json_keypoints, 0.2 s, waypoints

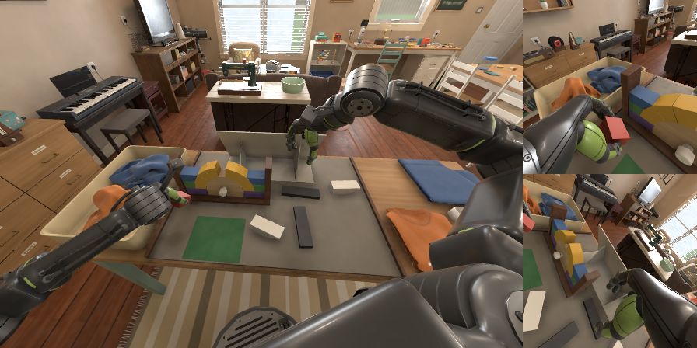R 431 -269 1076, -1 0 -100, 98 17 -1, 63, tips 15 8 124, 24 85 126, 6 86 126, -10 40 66, -21 40 59. L 521 109 926, 32 -34 -88, -75 -66 -2, 40, tips 15 -18 124, 23 -73 125, 6 -73 125, -9 -41 58, -21 -40 53. Base. Head -20 45. Camera 99 -29 1387, 66 -24 -71, -34 -94 0
{"right": {"points": [432.3, -268.5, 1196.5, 390.1, -275.7, 1077.0, 471.3, -261.5, 1076.0], "thumb": [15.2, 8.1, 124.4], "index": [23.5, 85.4, 125.6], "middle": [6.1, 85.8, 125.6], "ring": [-9.9, 40.4, 66.0], "little": [-21.4, 39.6, 59.1]}, "left": {"points": [483.0, 150.4, 1032.0, 498.9, 89.5, 925.5, 544.0, 128.9, 926.6], "thumb": [14.8, -17.8, 124.2], "index": [23.4, -72.8, 125.2], "middle": [6.1, -72.7, 124.9], "ring": [-9.5, -40.8, 57.5], "little": [-21.0, -39.6, 52.5]}, "base": [0.0, 0.0, 0.000], "head": [-0.349, 0.785]}

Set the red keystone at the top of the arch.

{"right": {"points": [432.0, -268.9, 1196.7, 389.8, -276.0, 1077.2, 471.2, -261.7, 1076.2], "thumb": [14.4, 7.6, 124.4], "index": [23.5, 85.6, 125.6], "middle": [6.1, 85.6, 125.7], "little": [-21.1, 40.3, 58.9]}, "left": {"points": [506.9, 126.4, 1077.4, 507.7, 82.7, 963.4, 546.8, 105.8, 963.9], "thumb": [16.9, -35.4, 120.4], "index": [22.6, -63.9, 123.3], "middle": [5.5, -63.9, 122.1], "ring": [-10.4, -41.7, 56.8], "little": [-21.1, -40.7, 51.7]}, "base": [-0.1, 0.1, 0.000]}
